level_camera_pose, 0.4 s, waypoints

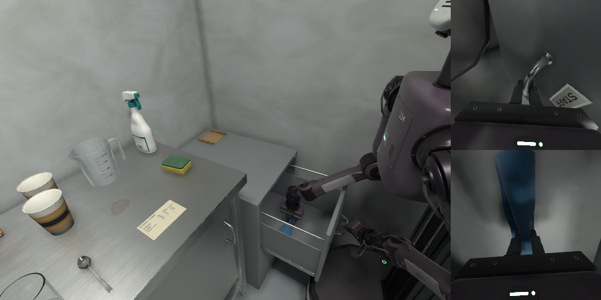R 263 998 783, 0 100 0, 82 0 -57, 20. L 465 875 645, -15 58 80, -58 -71 40, 12. Base. Camera 1401, -5 54 84, 100 9 0
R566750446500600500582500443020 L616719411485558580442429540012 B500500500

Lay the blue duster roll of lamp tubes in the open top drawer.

R566750446500600500582500443030 L616719411485558580442429540000
